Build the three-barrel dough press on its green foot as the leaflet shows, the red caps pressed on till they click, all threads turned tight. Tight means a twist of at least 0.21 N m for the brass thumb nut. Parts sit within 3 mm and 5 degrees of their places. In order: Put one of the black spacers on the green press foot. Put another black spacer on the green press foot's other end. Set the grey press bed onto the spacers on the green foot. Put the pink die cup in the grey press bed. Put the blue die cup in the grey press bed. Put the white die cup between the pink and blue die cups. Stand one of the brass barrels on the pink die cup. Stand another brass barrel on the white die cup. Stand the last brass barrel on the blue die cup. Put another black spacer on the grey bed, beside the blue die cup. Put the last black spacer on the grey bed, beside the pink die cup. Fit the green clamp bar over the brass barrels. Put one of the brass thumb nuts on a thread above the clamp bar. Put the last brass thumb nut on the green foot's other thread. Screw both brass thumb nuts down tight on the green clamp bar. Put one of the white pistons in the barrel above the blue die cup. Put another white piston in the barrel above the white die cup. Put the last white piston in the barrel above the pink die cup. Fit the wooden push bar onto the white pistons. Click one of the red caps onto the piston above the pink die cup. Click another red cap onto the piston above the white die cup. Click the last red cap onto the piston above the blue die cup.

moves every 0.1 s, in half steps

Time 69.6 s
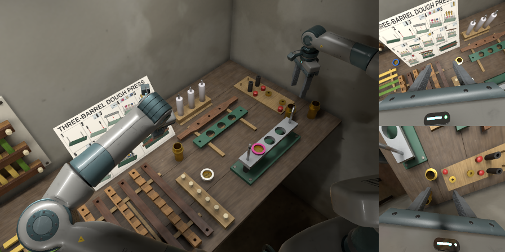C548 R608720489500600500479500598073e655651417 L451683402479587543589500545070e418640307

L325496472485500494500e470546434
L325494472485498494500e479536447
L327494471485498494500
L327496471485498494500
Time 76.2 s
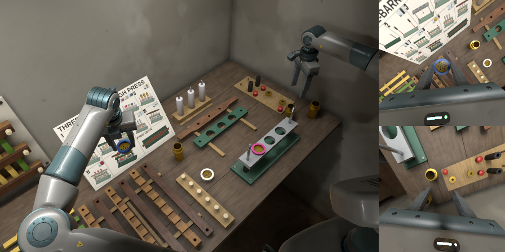C548 R608720489500600500479500598073e655651417 L434694400495598519598501521053e415648305

L673528529500518497500e526480572
L675528531499518498500e533478582
L674528534500518497500e540480594
L674528534502518499500e548478601
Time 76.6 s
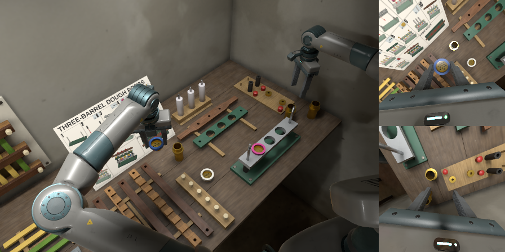C548 R608720489500600500479500598073e655651417 L461699405497598519599500511053e420644317

L673528535502518499500e555480606
L671528536502518499500e564478611
L670528538499518498500e572482614
L668528539499518498500e582484616
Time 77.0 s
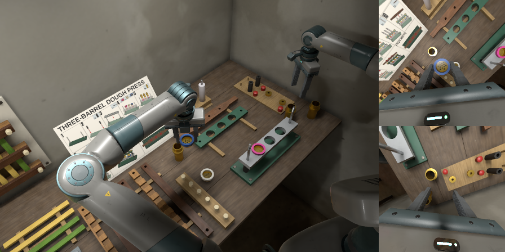C548 R608720489500600500479500598073e655651417 L488703412499598520600501501053e429640334

L670526540500518497500e591488617
L670526540502518499500e598490614
L668526542502516499500
L667526543502516499500
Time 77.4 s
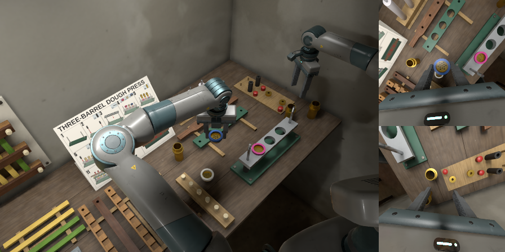C548 R608720489500600500479500598073e655651417 L515708419501598519600500492053e444637352

L667528543502518499500
L666526546502518499500
L666528546502518499500e632516593
L666526546502518499500e639516585
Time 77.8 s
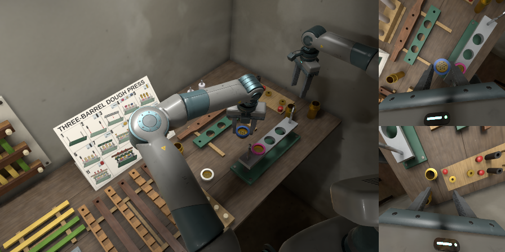C548 R609720489500600500479500598073e655651417 L541713427503598519598500482053e464639368

L664528546502518499500e642522576
L661530545502516499500e643530568
L656532546502516499500e644536559
L640534542502514499500
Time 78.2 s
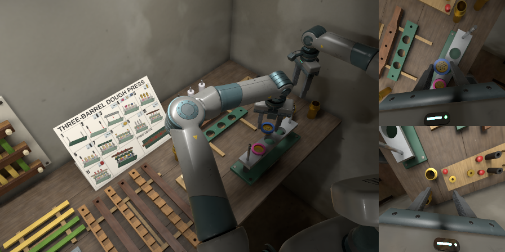C548 R609720489500600500479500598073e655651417 L567718435505598518596500473053e487642380

L612532534502512499500
L576526522
L539514512
L514504504502502499500
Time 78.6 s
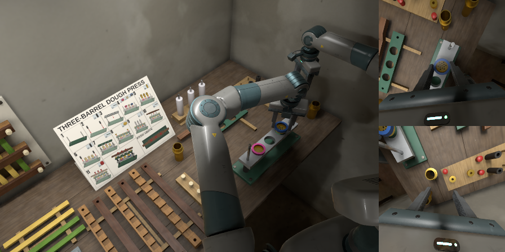C548 R609720489500600500479500598073e655651417 L580722439506598518595500469053e501647385

L503500500502502499500
hold
hold
hold
hold
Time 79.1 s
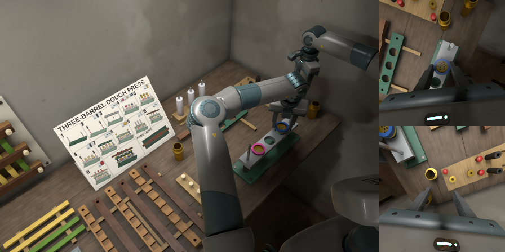C548 R609720489500600500479500598073e655651417 L580722439506598518595500469053e502647385

hold
hold
L496496495
L495498497
L495498497
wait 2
